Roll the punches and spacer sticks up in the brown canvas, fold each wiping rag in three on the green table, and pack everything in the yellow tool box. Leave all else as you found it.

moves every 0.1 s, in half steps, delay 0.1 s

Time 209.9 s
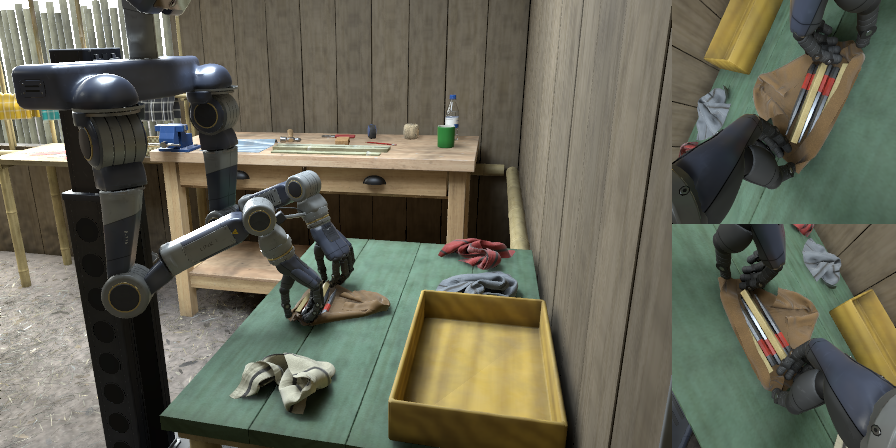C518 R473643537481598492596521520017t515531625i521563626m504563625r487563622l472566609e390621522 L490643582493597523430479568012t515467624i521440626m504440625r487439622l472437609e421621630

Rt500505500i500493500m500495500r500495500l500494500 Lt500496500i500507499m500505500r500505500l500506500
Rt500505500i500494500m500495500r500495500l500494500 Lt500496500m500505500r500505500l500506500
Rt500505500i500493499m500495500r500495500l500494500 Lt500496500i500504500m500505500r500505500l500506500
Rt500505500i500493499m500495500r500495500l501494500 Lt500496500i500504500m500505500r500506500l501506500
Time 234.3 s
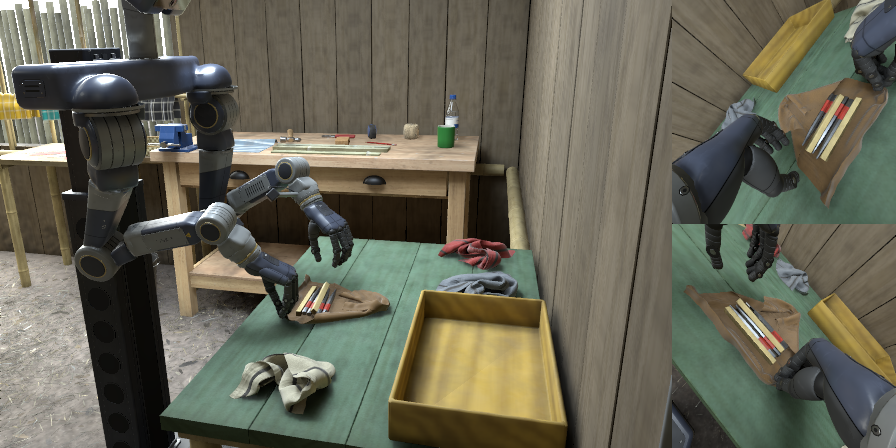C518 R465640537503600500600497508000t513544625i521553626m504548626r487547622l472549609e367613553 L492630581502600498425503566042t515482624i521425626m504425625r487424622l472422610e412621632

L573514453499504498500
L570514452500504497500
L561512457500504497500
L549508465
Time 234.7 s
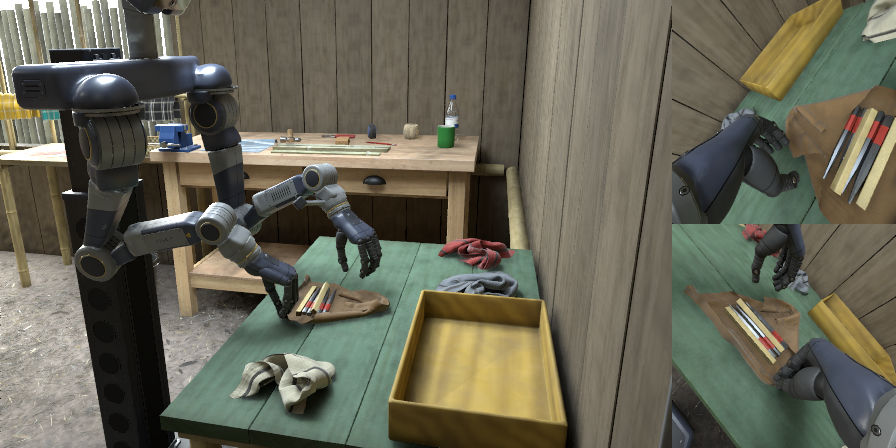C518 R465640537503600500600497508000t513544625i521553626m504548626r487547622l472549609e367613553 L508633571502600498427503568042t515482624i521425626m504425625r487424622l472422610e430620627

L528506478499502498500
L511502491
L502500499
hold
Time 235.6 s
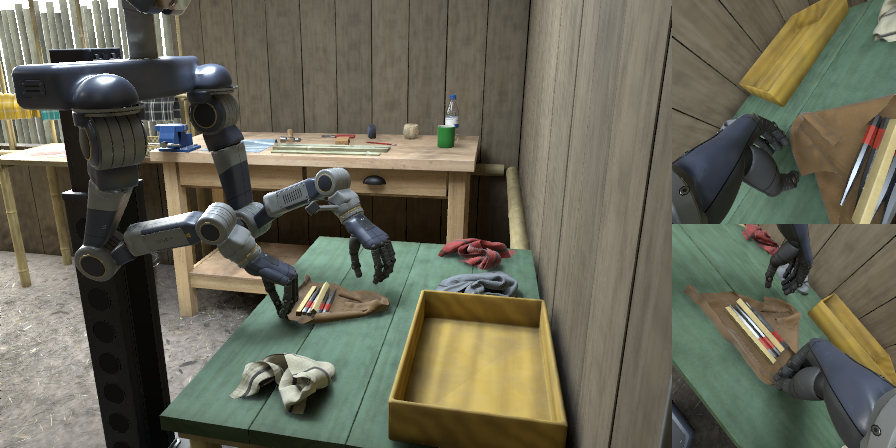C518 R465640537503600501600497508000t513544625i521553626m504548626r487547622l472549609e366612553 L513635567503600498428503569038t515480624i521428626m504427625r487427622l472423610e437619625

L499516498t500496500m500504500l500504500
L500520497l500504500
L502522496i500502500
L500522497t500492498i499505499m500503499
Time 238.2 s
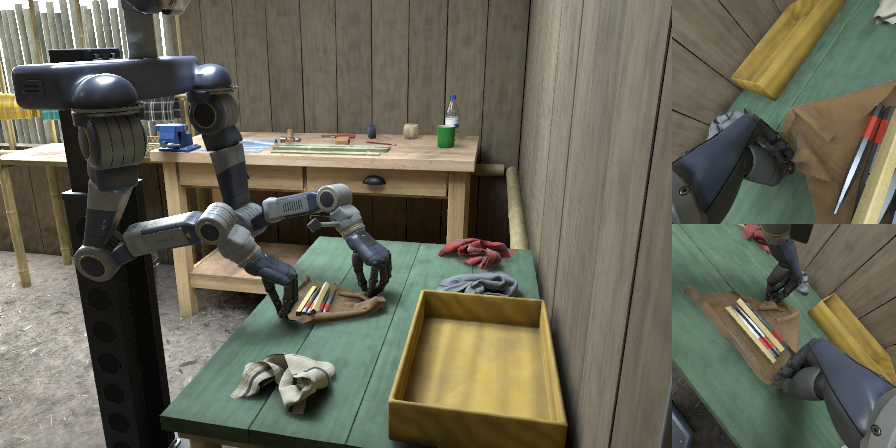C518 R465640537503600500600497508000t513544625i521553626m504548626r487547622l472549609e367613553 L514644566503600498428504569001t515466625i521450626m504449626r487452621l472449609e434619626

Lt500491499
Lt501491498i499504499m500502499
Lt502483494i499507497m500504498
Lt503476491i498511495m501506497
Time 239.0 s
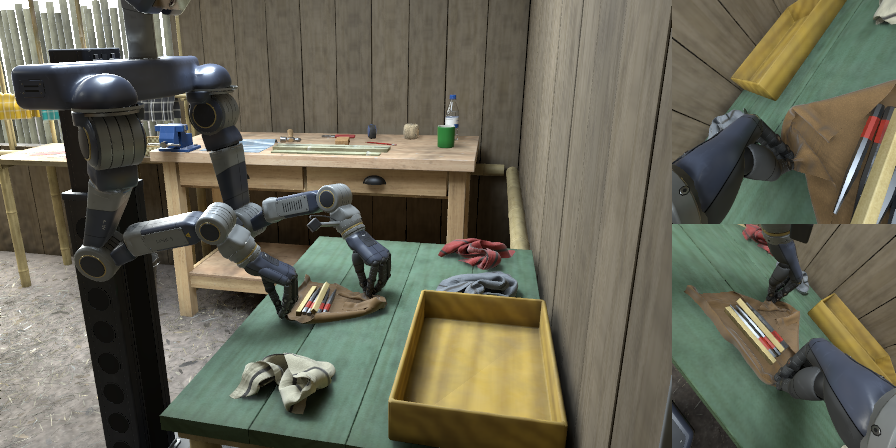C518 R465640537503600501600497508000t513544625i521553626m504548626r487547622l472549609e367613553 L514644566503600498428504569000t514463626i521451625m505452626r487453621l472451609e434619626

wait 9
L498506501
L498504501
L501496502
L501486502
L503476503
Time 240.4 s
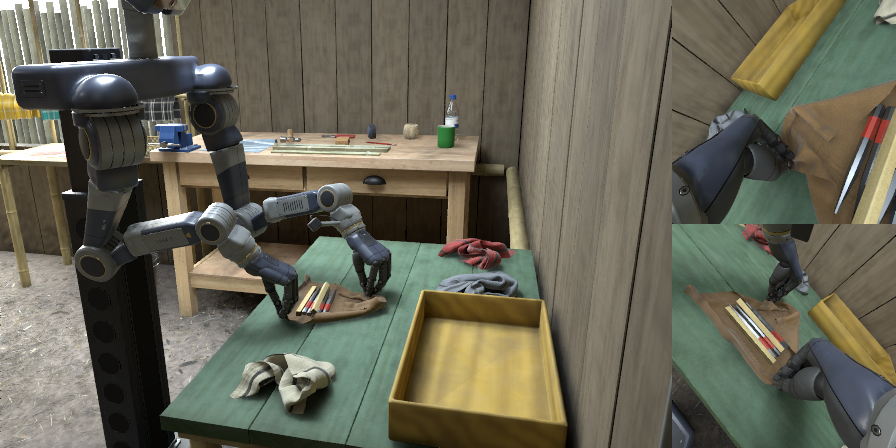C518 R465640537503600501600497508000t513544625i521553626m504548626r487547622l472549609e367613553 L514644566502600498428503569000t514463626i521451625m505452626r487453621l472451609e435619626

L501472504
L504474505500506500500
L508478506500514500500
L512486508500522500500
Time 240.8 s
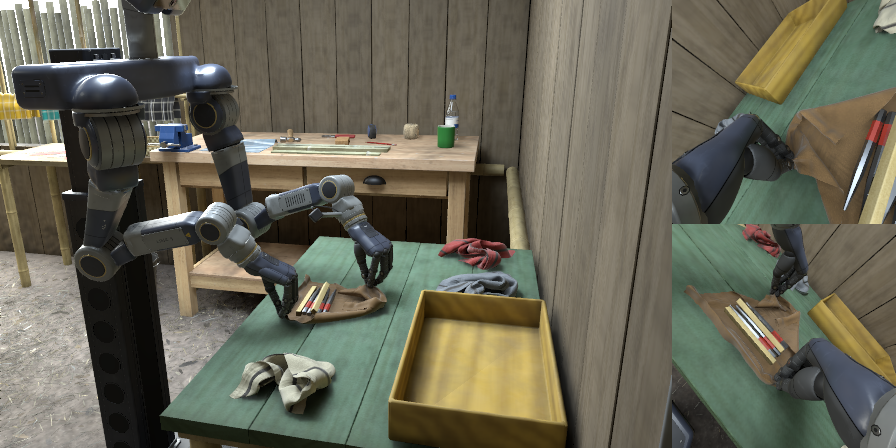C518 R465640537503600500600497508000t513544625i521553626m504548626r487547622l472549609e366612553 L516638567502600498431503572000t514463626i521451625m505452626r487453621l472451609e438618625

L514490509500528500500
L516492510500532500500
L516494510500534500500
L515494511500532500500
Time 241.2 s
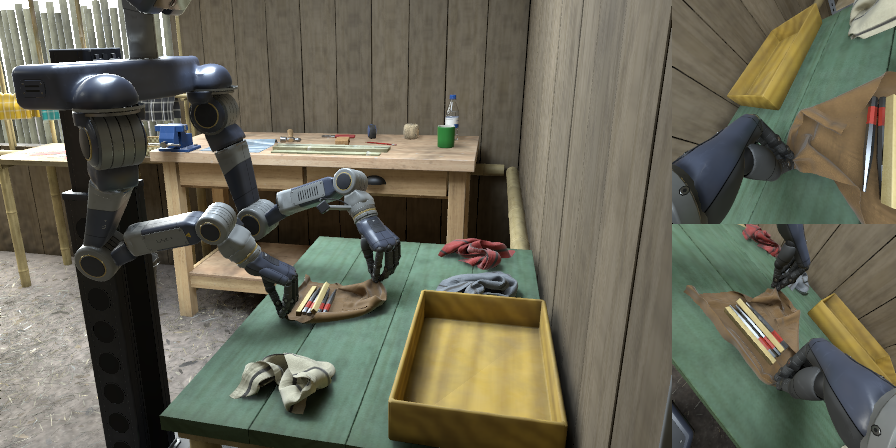C518 R465640537503600500600497508000t513544625i521553626m504548626r487547622l472549609e366612553 L520636569502600497450503586000t514462625i521451625m505452626r487453621l472451609e445616625

L514494509500532500500
L514494509500534500500
L515498508500534500500
L514504507498532501500
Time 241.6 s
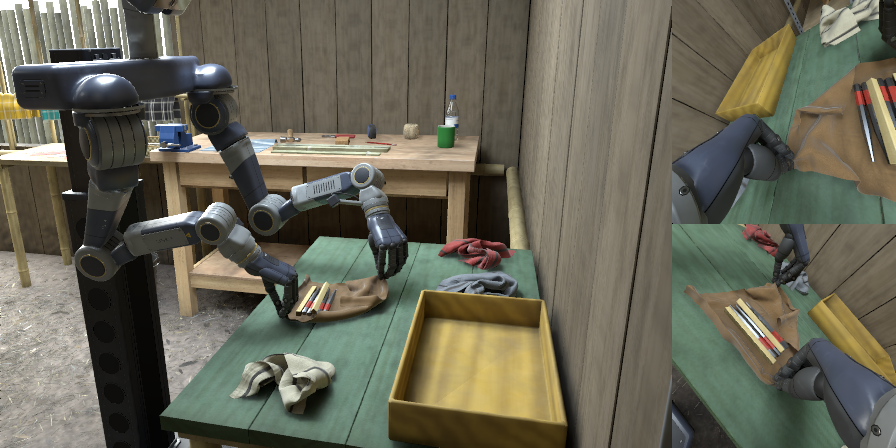C518 R465640537503600500600497508000t513544625i521553626m504548626r487547622l472549609e366612553 L523636571501600497470503595000t514462625i521451625m505452626r487453621l472451609e451614626

L513510502500532500500
L513514502499532498500
L511514501500532500500
L511514501500530500500
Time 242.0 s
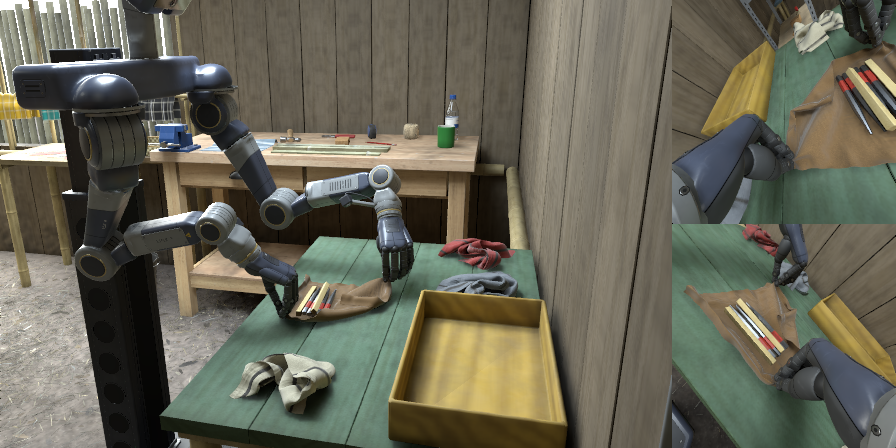C518 R465640537503600500600497508000t513544625i521553626m504548626r487547622l472549609e366612553 L526638571500600496494504600000t514462625i521451625m505452626r487453621l472451609e458610626

L508512501500524500500
L503508500500516500500
L500502500
hold
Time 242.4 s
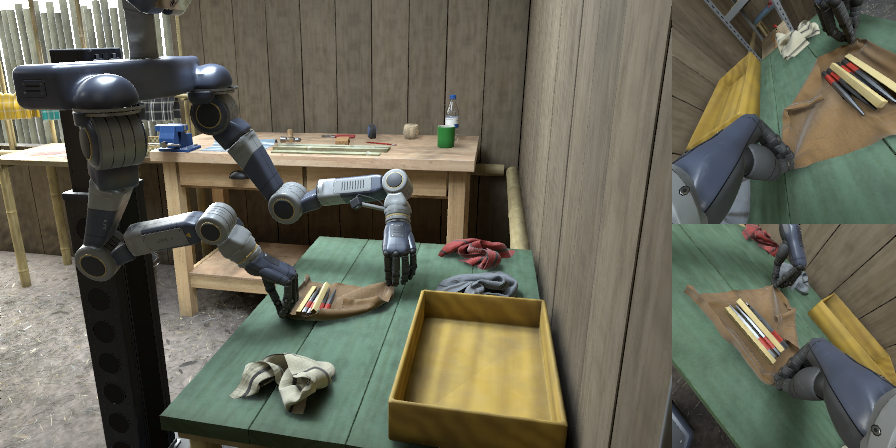C518 R465640537503600500600497508000t513544625i521553626m504548626r487547622l472549609e366612553 L527641571499600496509504599000t514462625i521451625m505452626r487453621l472451609e464606625

hold
hold
L500500500
L500500500500502500500
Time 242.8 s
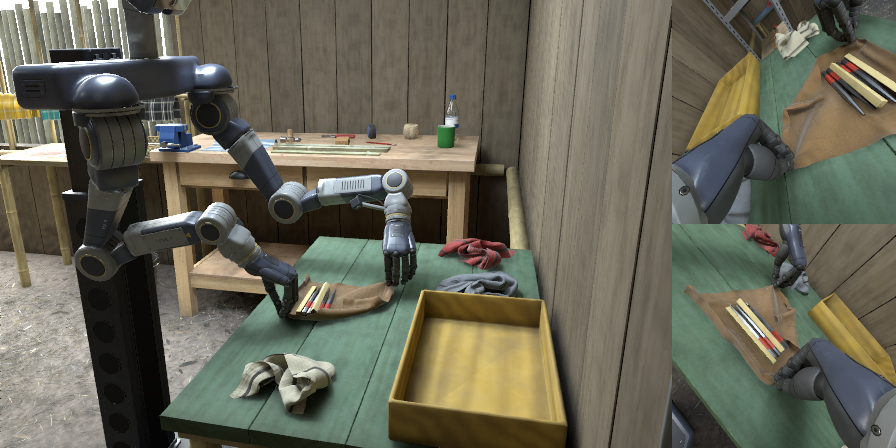C518 R465640538503600501600497508000t513544625i521553626m504548626r487547622l472549609e366612553 L528641571499600496509504600000t514462625i521451625m505452626r487453621l472451609e464605625

L502502499500504500500
L503508497500510500500
L506512498499514498500
L507508499500510497500
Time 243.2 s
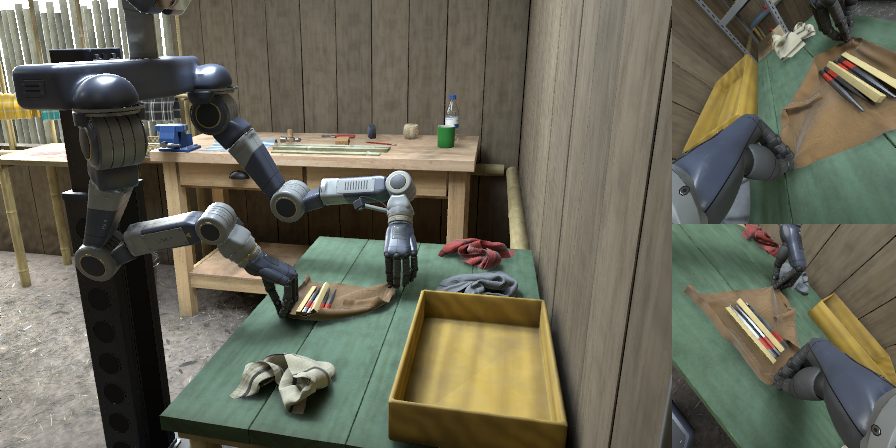C518 R465640537503600500600497508000t513544625i521553626m504548626r487547622l472549609e366612553 L528642571499600496515504599000t514462625i521451625m505452626r487453621l472451609e466604625

L503504500502506499500
hold
hold
hold
hold
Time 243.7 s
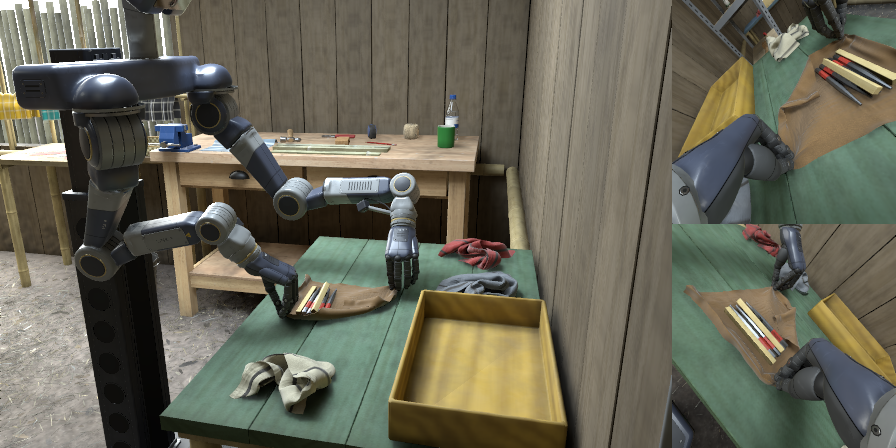C518 R465640537503600500600497508000t513544625i521553626m504548626r487547622l472549609e366612553 L529643571499600497519503598000t514462625i521451625m505452626r487453621l472451609e468603624

Lt503479492i499510496m500505498r500498501l500498501
Lt502493496i500495501m499494499r500491501l498491502
Lt501509499i500484501m499486500r499482501l499483501
Lt501515499i500482500m500482500r500481501l500482500
Lt501518501i500483500m500487500r501488499l501487499
Lt500510500i500490499m500490500r501492499l501493499
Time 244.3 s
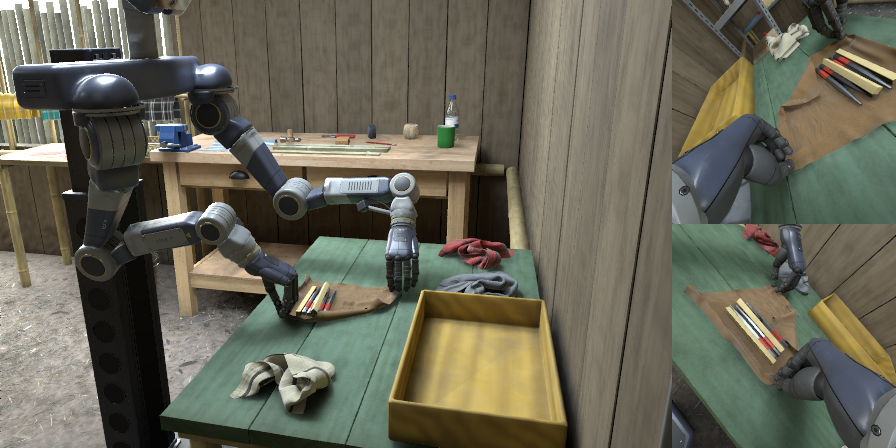C518 R465640537503600500600497508000t513544625i521553626m504548626r487547622l472549609e366612553 L529643571499600497518503598020t515471624i521436626m504437625r487434623l471433610e468603624

Lt500503500i500496500l501496499
hold
hold
hold
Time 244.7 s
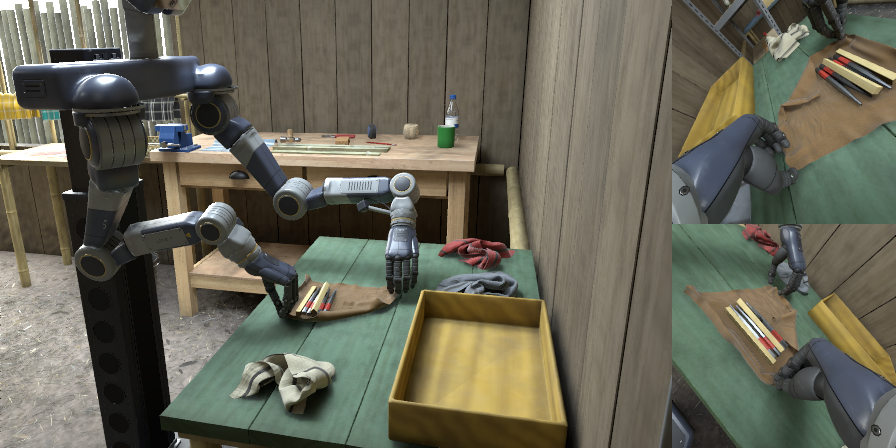C518 R465640537503600500600497508000t513544625i521553626m504548626r487547622l472549609e366612553 L529643571499600497519503598032t515477624i521430626m504429625r487429621l472427609e468603624

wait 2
L499496498
hold
L497494500
L497492500
L494484500
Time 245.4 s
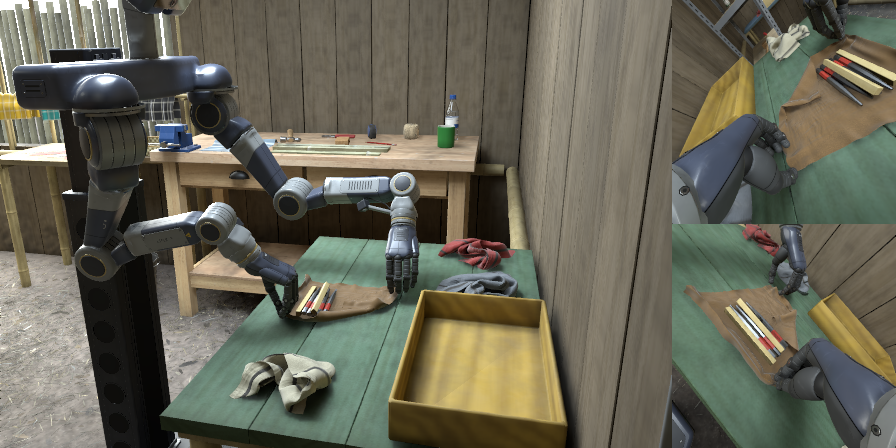C518 R465640537503600500600497508000t513544625i521553626m504548626r487547622l472549609e366612553 L529642571499600497519503598032t515477624i521430626m504429625r487429621l472427609e468603624

L490472498
L482466492
L475462487
L462466478500504500500
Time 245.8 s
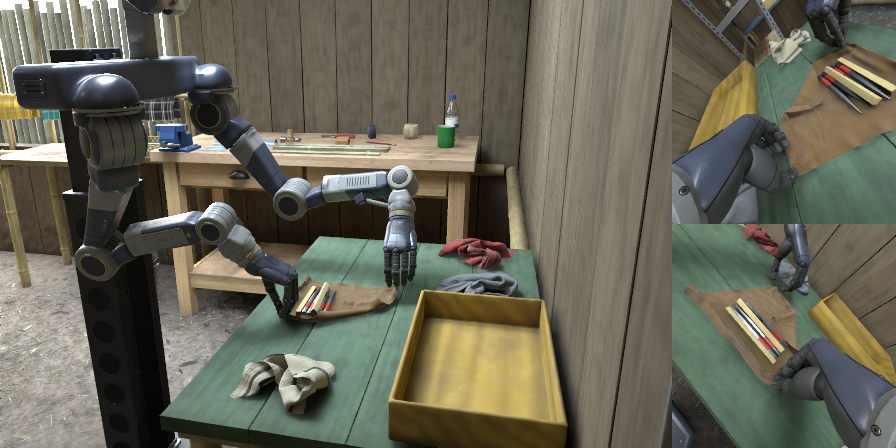C518 R465640538503600500600497508000t513544625i521553626m504548626r487547622l472549609e366612553 L527636569500600497518503598032t515477624i521430626m504429625r487429621l472427609e467603624

L447478464500506500500
L435490453500508500500
L431496451500508500500
L434502454498508501500
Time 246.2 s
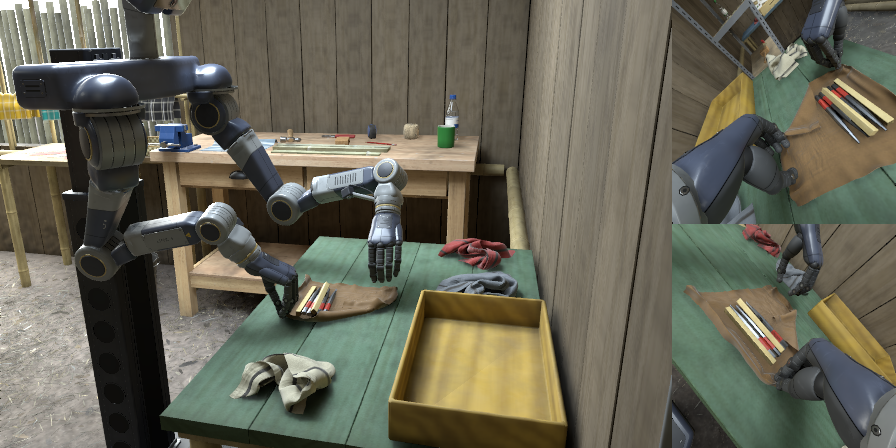C518 R465640538503600500600497508000t513544625i521553626m504548626r487547622l472549609e366612553 L517632563500600497522503597032t515477624i521430626m504429625r487429621l472427609e463606622

L443510462498506501500
L457516472500504500500
L469516479
L481512487
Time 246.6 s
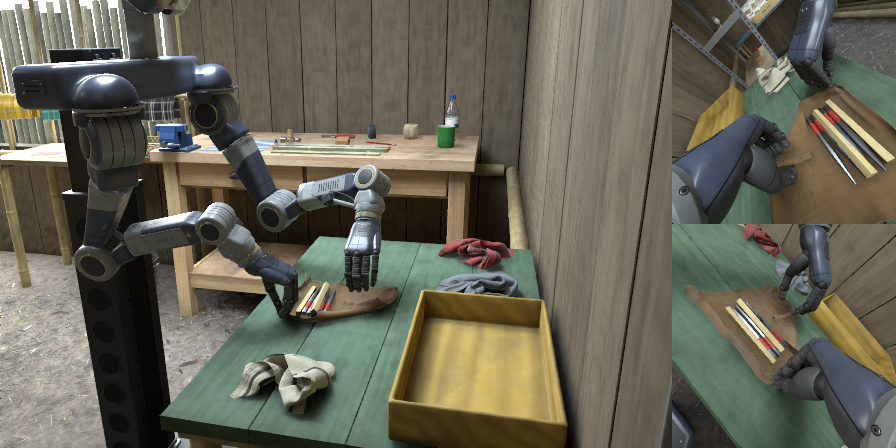C518 R465640537503600501600497508000t513544625i521553626m504548626r487547622l472549609e366612553 L505634554499600497527503596032t515477624i521430626m504429625r487429621l472427609e457610621

L490508495
L496502498
hold
hold
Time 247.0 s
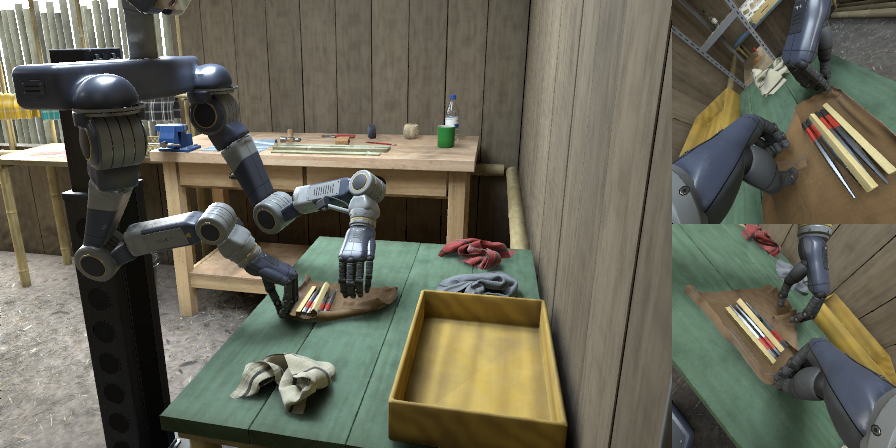C518 R465640537503600501600497508000t513544625i521553626m504548626r487547622l472549609e366612553 L503636552499600497527503596032t515477624i521430626m504429625r487429621l472427609e455611620

hold
L500500500
L500502500
L498506501
L497510500
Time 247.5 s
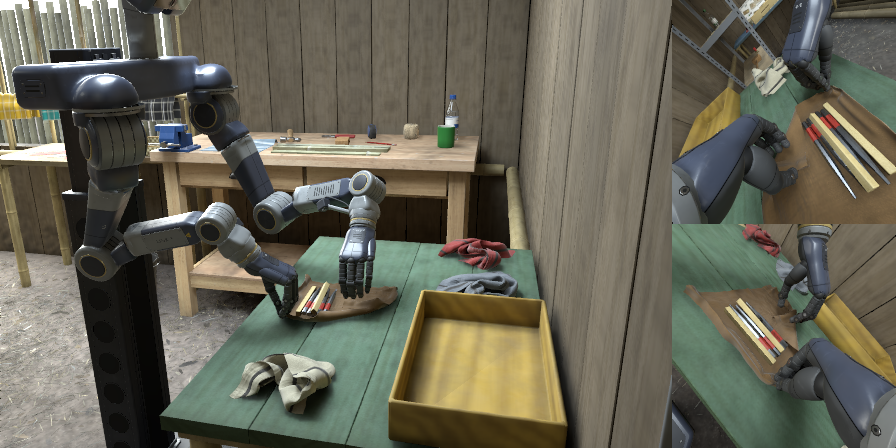C518 R465640537503600501600497508000t513544625i521553626m504548626r487547622l472549609e366612553 L503637552499600496527504596032t515477624i521430626m504429625r487429621l472427609e455611620

L497514500
L497518500
L497520500
L497518500
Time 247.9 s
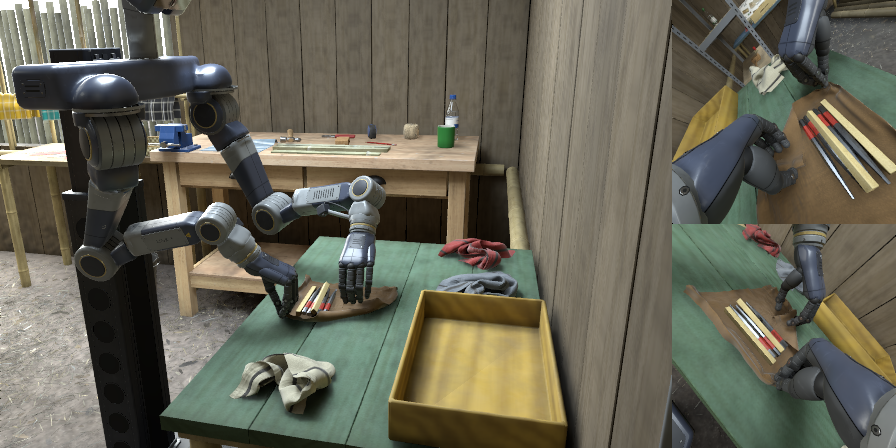C518 R465640537503600501600497508000t513544625i521553626m504548626r487547622l472549609e366612553 L503640552499600497527504596032t515477624i521430626m504429625r487429621l472427609e454612621

L497514500
L497512500
L498508501
L498504501
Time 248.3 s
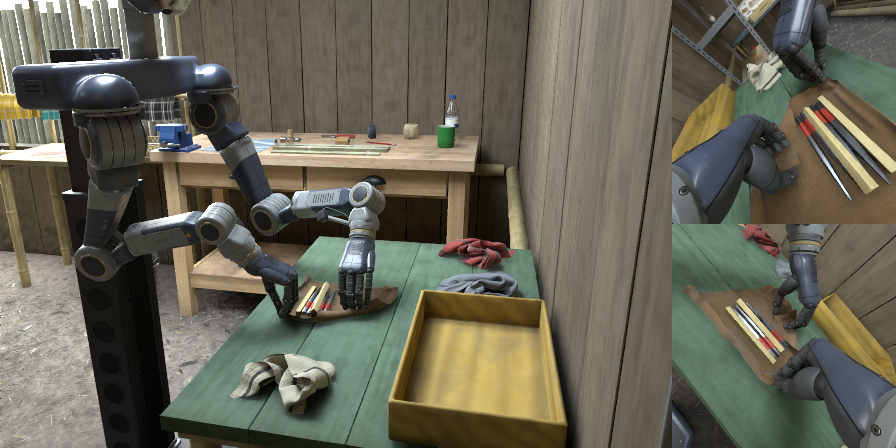C518 R465640537503600501600497508000t513544625i521553626m504548626r487547622l472549609e366612553 L502644552499600497527504596032t515477624i521430626m504429625r487429621l472427609e453612621

hold
hold
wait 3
L497496500
hold
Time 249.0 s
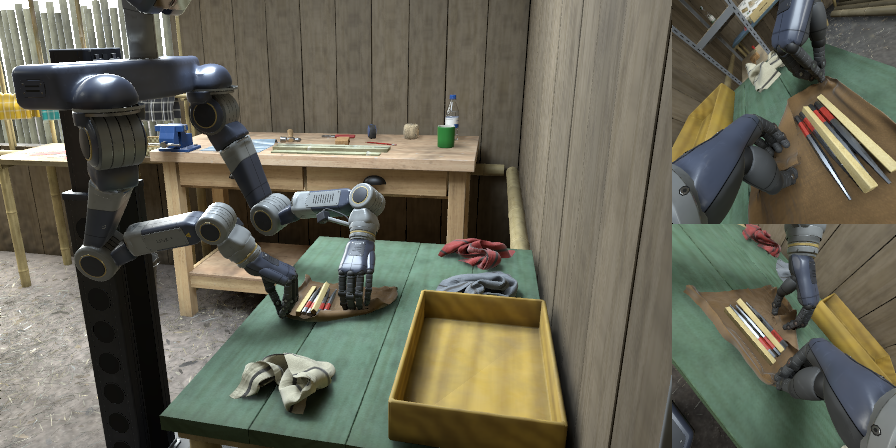C518 R465640537503600501600497508000t513544625i521553626m504548626r487547622l472549609e366612553 L502644552499600497527504596032t515477624i521430626m504429625r487429621l472427609e453612621

hold
L498500501
hold
Lt500496500i500505500m500504500r500504500l500505500
Lt500495500i500506500m500505500r500505500
Li500507500m500505500r500505500l500505500
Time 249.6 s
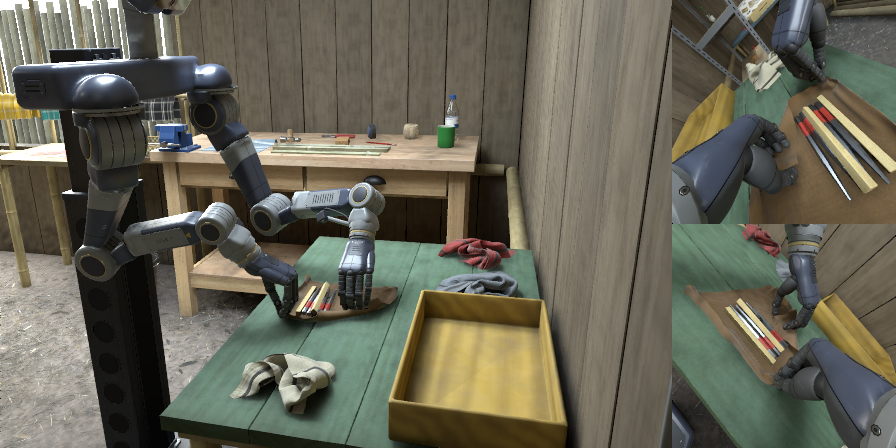C518 R465640537503600501600497508000t513544625i521553626m504548626r487547622l472549609e366612553 L502644552499600497527504596031t515476624i521430626m504430625r487430621l472428609e453612621

Lt500496500i500507500m500505500r500505500l500505500
Lt500496500i500507500m500505500r500505500l500505500
Li500507499m500505500r500505500l500505500
Lt500496500i500507499m500505500r500505500l501505500
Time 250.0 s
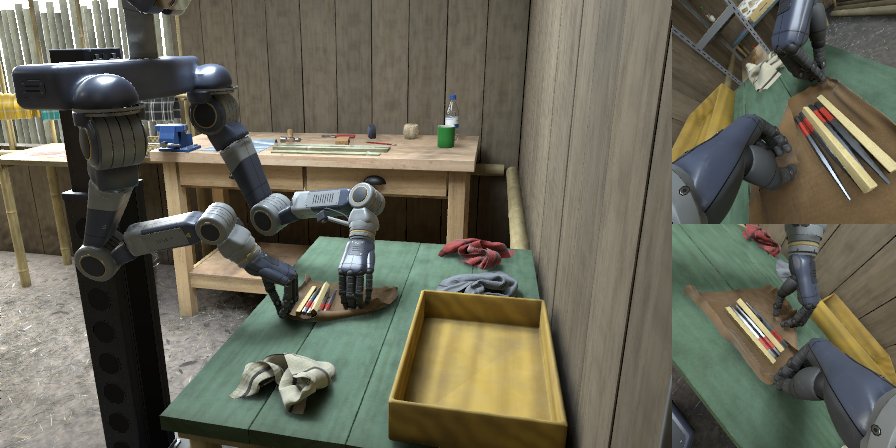C518 R465640537503600501600497508000t513544625i521553626m504548626r487547622l472549609e366612553 L502644552499600497527504596017t515470624i521439626m504437625r487436622l472436609e453612621

Lt500496500i500506500m500505500r500505500l501505500
Lt500496500m500505500r500505500l500505500
Lt500496500i500505500m500506500r500505500l500504500
Lt500495500i500507499m500506500r500505500l500504500
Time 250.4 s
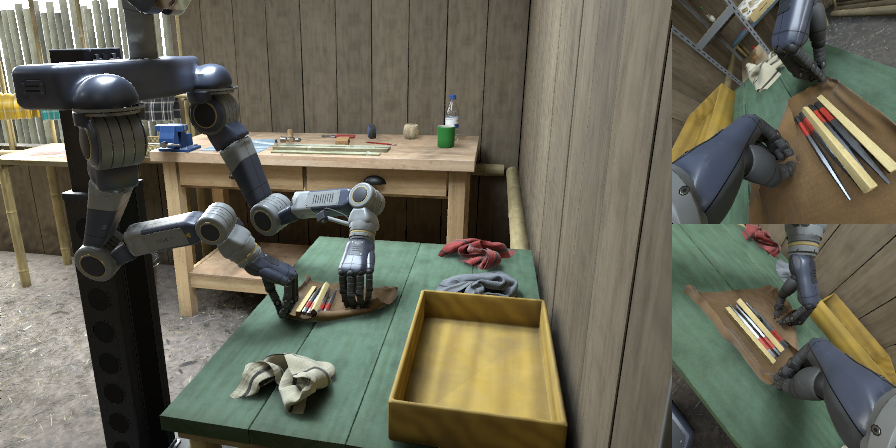C518 R465640537503600501600497508000t513544625i521553626m504548626r487547622l472549609e366612553 L502644552499600497527504596007t515466624i521446626m504443626r487443622l473442609e453612621

Lt500495500m500506500r500505500l500505500
Lt500495500m500506500r500505500l500505500
Lt500493500m500505500r500505500l500505500
Lt500496499i499502499m500502499r500504500
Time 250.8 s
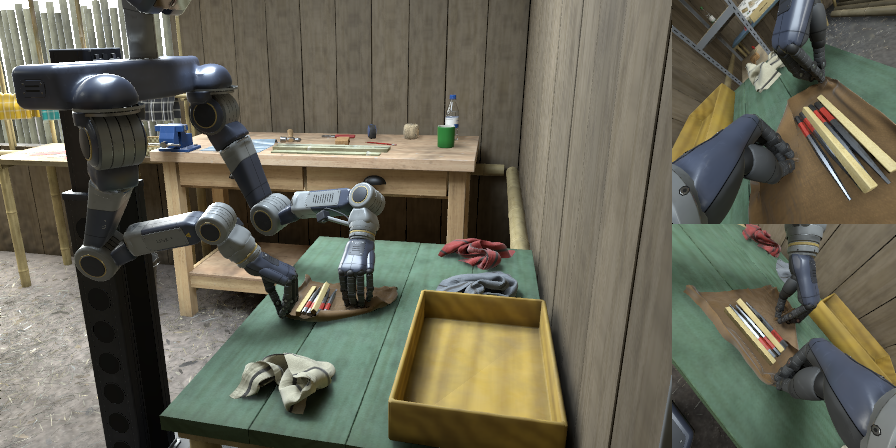C518 R465640537503600501600497508000t513544625i521553626m504548626r487547622l472549609e366612553 L502644552499600496527504596000t515464625i522450626m504450626r487449622l472447609e453612621

Lt501487496i499508497m501504498
Lt502480492i498512495m501506496
Lt503475490i498515494m501507496l500501500
hold
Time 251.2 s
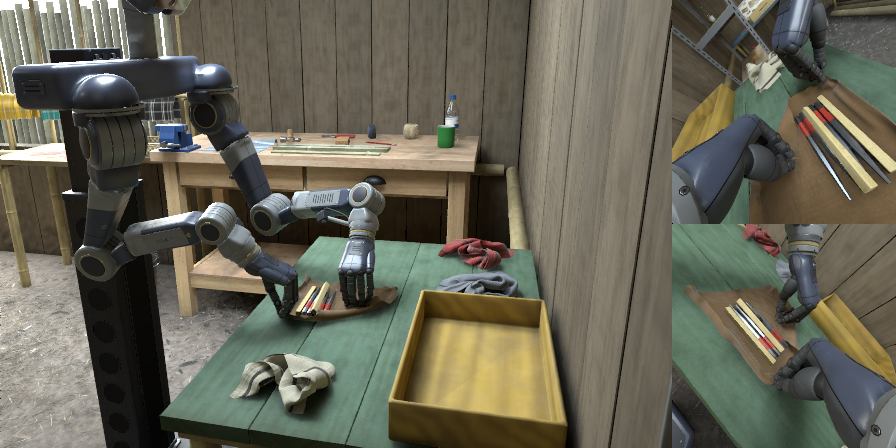C518 R465640537503600501600497508000t513544625i521553626m504548626r487547622l472549609e366612553 L502644552499600496527504596000t514463625i520449626m504452626r487453622l472451609e453612621

L497500497
L498498494
L495498491
L495500491
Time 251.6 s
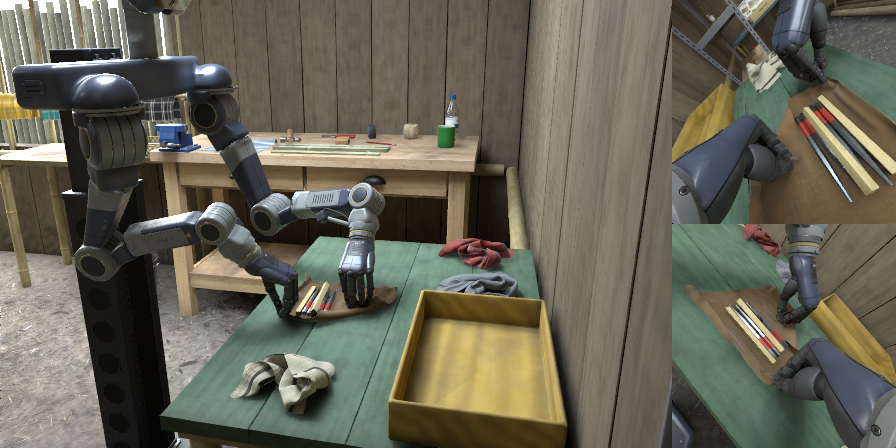C518 R465640537503600501600497508000t513544625i521553626m504548626r487547622l472549609e366612553 L502644551499600497527504596000t513462625i517449626m504452625r487453622l472451609e453612621

L496500493
L498498494
L496498495
L497500497
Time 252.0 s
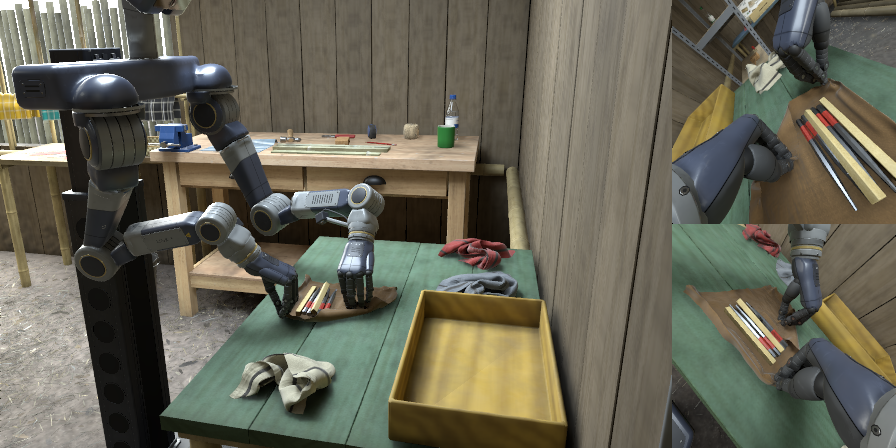C518 R465640537503600501600497508000t513544625i521553626m504548626r487547622l472549609e366612553 L502644550499600497527503596000t513462625i517449626m504452625r487453622l472451609e453612620

hold
hold
hold
hold
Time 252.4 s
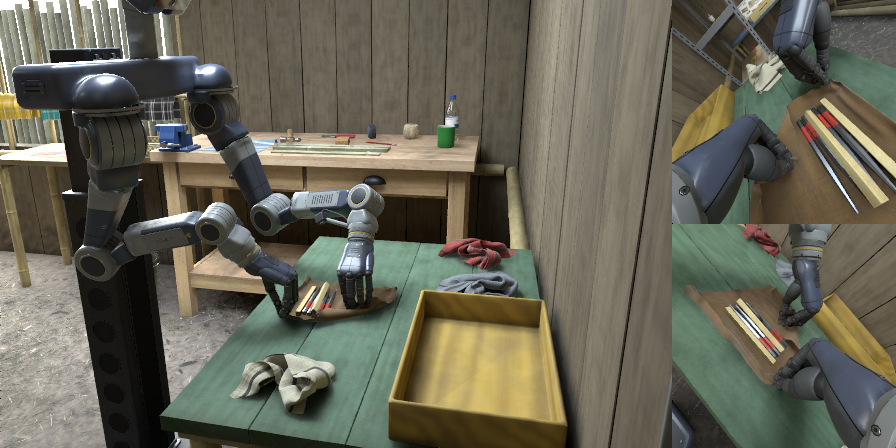C518 R465640537503600501600497508000t513544625i521553626m504548626r487547622l472549609e366612553 L502644550499600497527503596000t513462625i517449626m504452625r487453622l472451609e453612620

hold
hold
L499496498500498500500
L500490497500496500500
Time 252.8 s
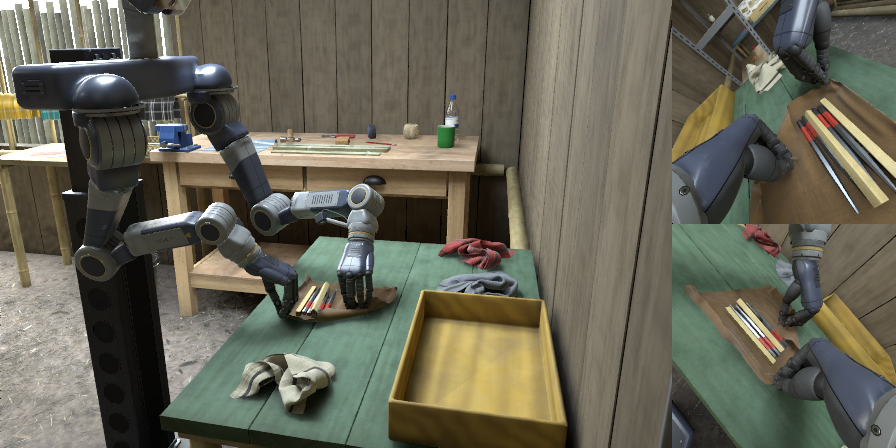C518 R465640537503600501600497508000t513544625i521553626m504548626r487547622l472549609e366612553 L502644550499600497527504596000t513462625i517449626m504452625r487453622l472451609e453612620

L502484496500492500500
L502480493500490500500
L502478490500488500500
L502476490500486500500e507496502
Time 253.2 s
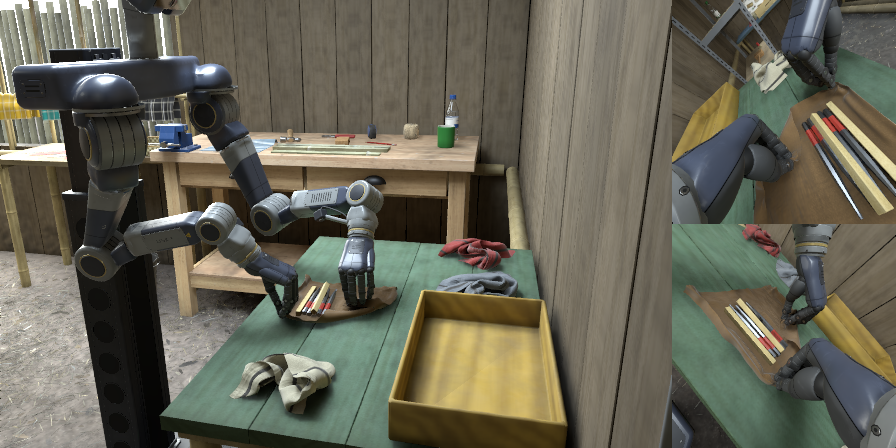C518 R465640537503600501600497508000t513544625i521553626m504548626r487547622l472549609e366612553 L502641549499600497522503598000t513462625i517449626m504452625r487453622l472451609e454612620

L503476492500486500500
L502478493500488500500
L502482493500492500500
L502490496500496500500
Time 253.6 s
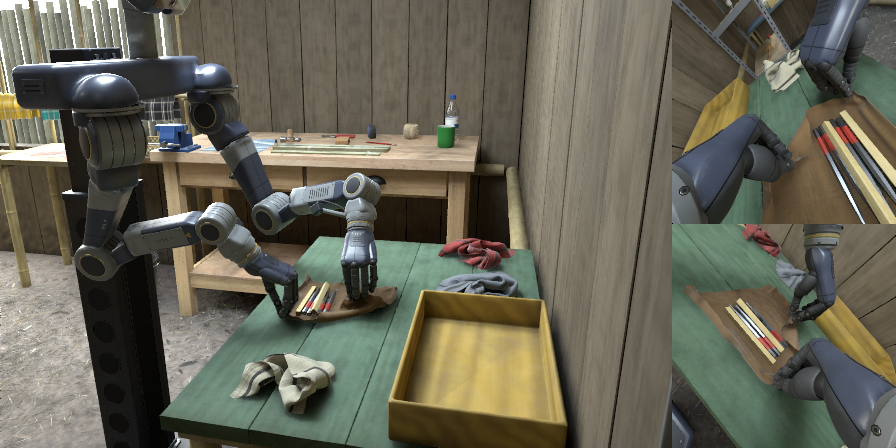C518 R465640537503600500600497508000t513544625i521553626m504548626r487547622l472549609e366612553 L503636547499600497512503599000t513462625i517449626m504452625r487453622l472451609e454611620

L499494498500498500500
hold
hold
hold
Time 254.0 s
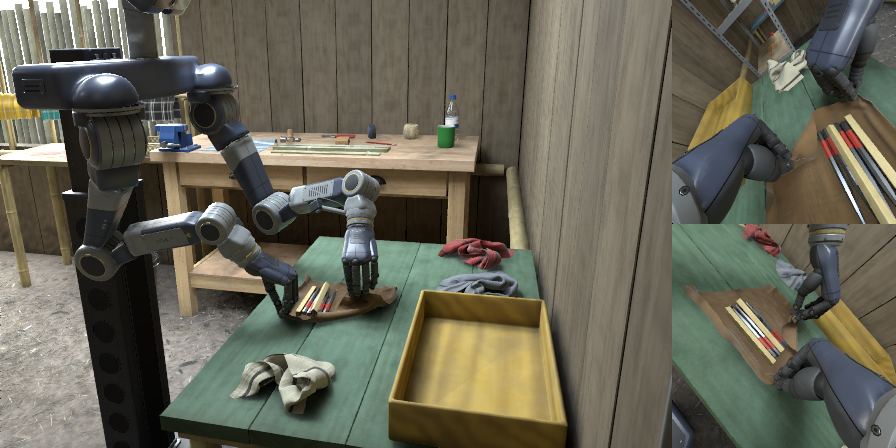C518 R465640537503600501600497508000t513544625i521553626m504548626r487547622l472549609e366612553 L503635546499600497510503599000t513462625i517449626m504452625r487453622l472451609e455611619

L500500500500498500500
L500498497499496498500
L501496492497488500500
L502496485497480500500
L504496478497474500500
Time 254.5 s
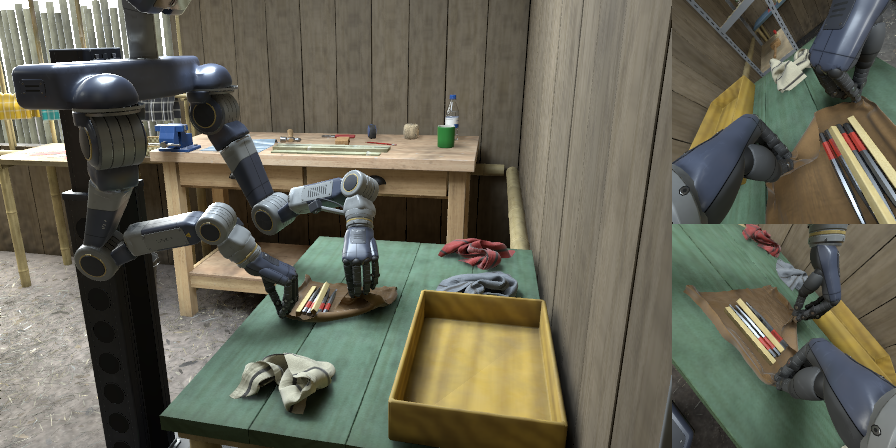C518 R465640537503600501600497508000t513544625i521553626m504548626r487547622l472549609e366612553 L504635545500600496505504600000t513462625i517449626m504452625r487453622l472451609e454611619

L505494475496470498500
L506492473496468498500
L506492473496468498500
L506494473496468498500
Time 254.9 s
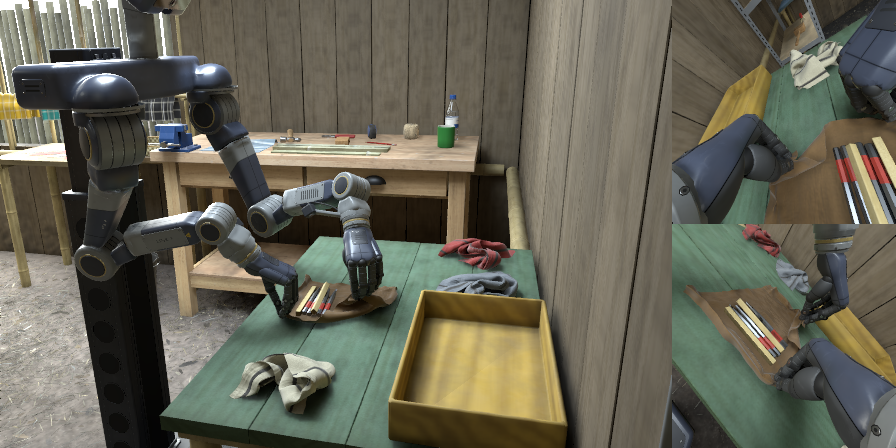C518 R465640537503600501600497508000t513544625i521553626m504548626r487547622l472549609e366612553 L505634540501600493484507598000t513462625i517449626m504452625r487453622l472451609e452612618

L506496473495466497500
L506498476495466497500
L506502476496468498500
L507506478496468498500
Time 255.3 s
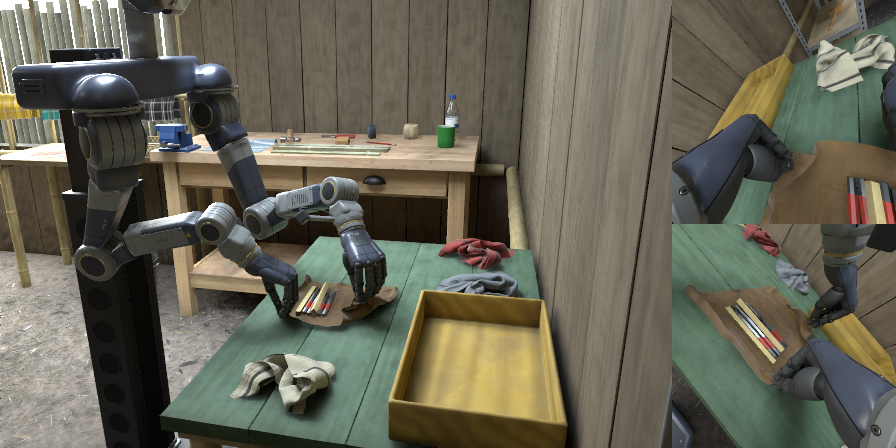C518 R465640537503600501600497508000t513544625i521553626m504548626r487547622l472549609e366612553 L507633533505599490457511590000t513462625i517449626m504452625r487453622l472451609e448614616

L507510478495468497500
L507512478495468497500
L507514478496468495500
L507512481496468495500
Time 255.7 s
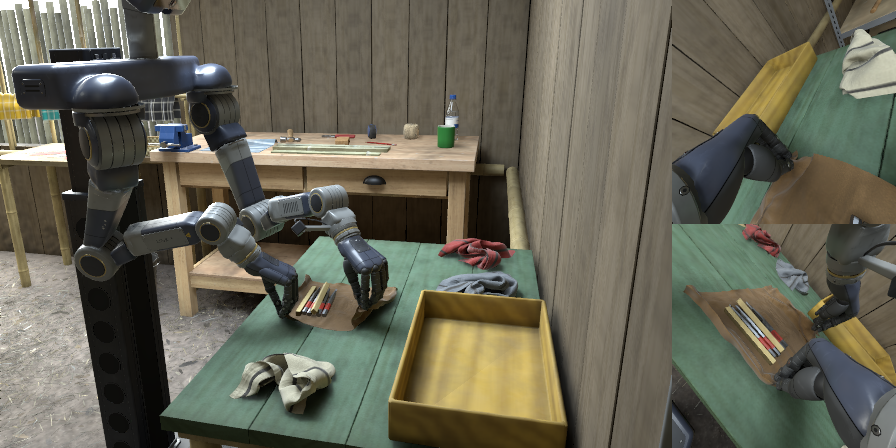C518 R465640537503600501600497508000t513544625i521553626m504548626r487547622l472549609e366612553 L509635529508599489440514579000t514462625i517449626m504452625r487453622l472451609e446614614

L507512481497470497500
L507514483497476497500
L507516486499482498500
L506516492500486500500
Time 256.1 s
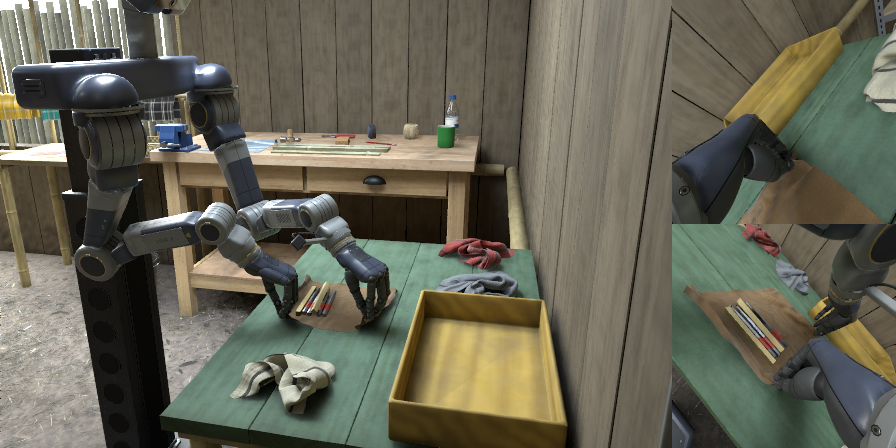C518 R465640537503600501600497508000t513544625i521553626m504548626r487547622l472549609e366612553 L511638524513599489425517564000t514462625i517449626m504453625r487453622l472451609e445614611

L503512495500490500500
L500508497
L500502500499498498500
L500500500
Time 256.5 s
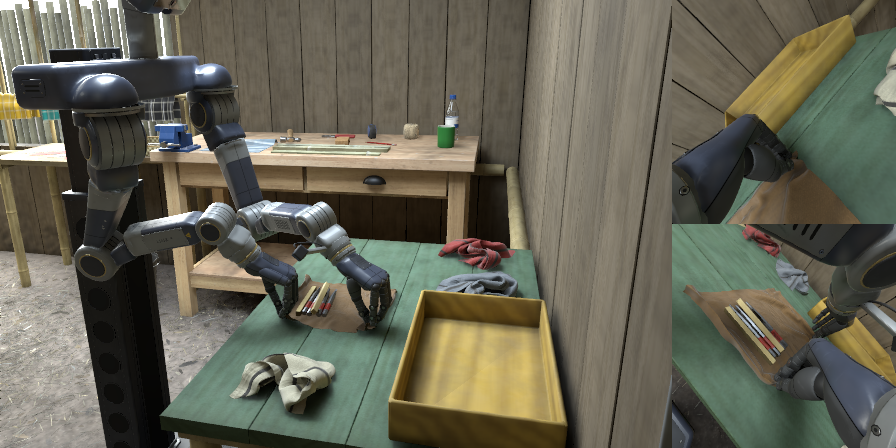C518 R465640537503600501600497508000t513544625i521553626m504548626r487547622l472549609e366612553 L512641523514599490420517558000t514462625i517449626m504453625r487453622l472451609e445613609

hold
hold
hold
L500500500
L502500499
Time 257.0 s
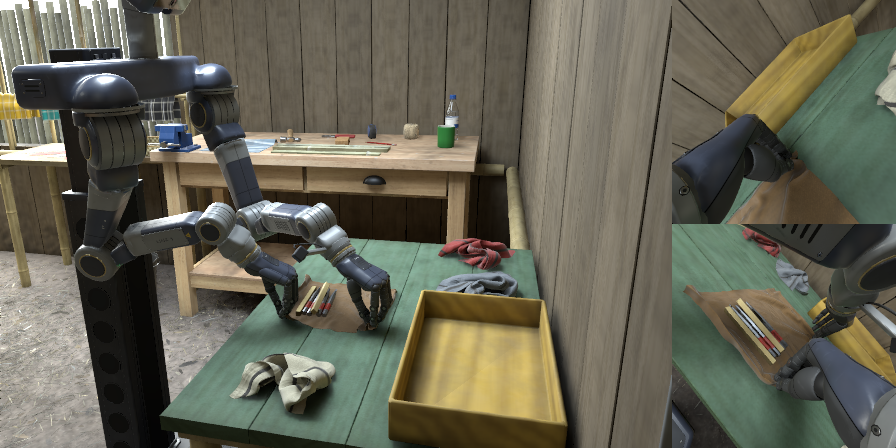C518 R465640537503600501600497508000t513544625i521553626m504548626r487547622l472549609e366612553 L513641522514598490420518557000t514462625i517449626m504453625r487453622l472451609e445613609

L506504495
L509506492
L508504493
L503502497
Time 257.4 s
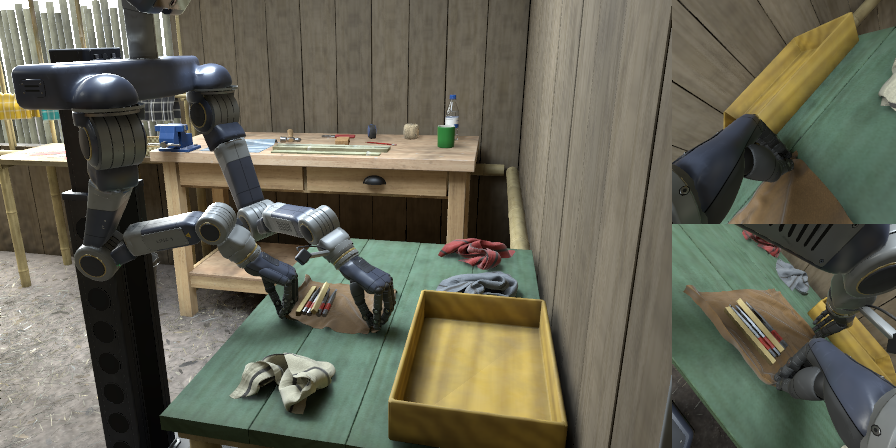C518 R465640537503600501600497508000t513544625i521553626m504548626r487547622l472549609e366612553 L514643521514598490420518557000t514462625i517449626m504453625r487453622l472451609e446612608

L500500500
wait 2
Lt503479492i503513495m500504498r500499500l500498500
Lt502491496i504503499m500495500r500492500l499492501
Lt501505499i502489500m500486501r499485500l501487501
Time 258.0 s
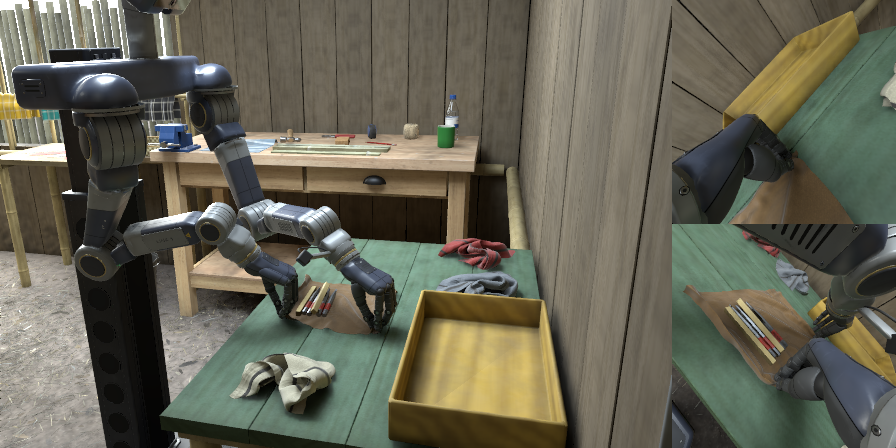C518 R465640537503600501600497508000t513544625i521553626m504548626r487547622l472549609e366612553 L515643521514598490420518557000t514463625i518449626m504453625r487453622l472451609e447612608

Lt500510499i500488500m500480502r500483500l500484500
Lt500512500i500483499m500486500
Lt500508500i500490499r501494500l501494499
Lt500502500i500495500l500496500
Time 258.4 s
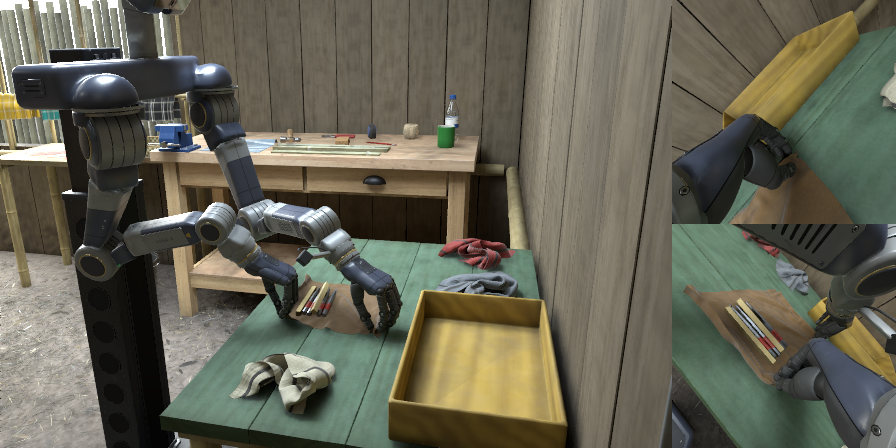C518 R465640537503600501600497508000t513544625i521553626m504548626r487547622l472549609e366612553 L515643521514598490420518557019t515471624i521438625m504435626r487436622l472435609e447612608

Lr500499500
Li500501500
L498498501
L498496501
L498494501
L498492501
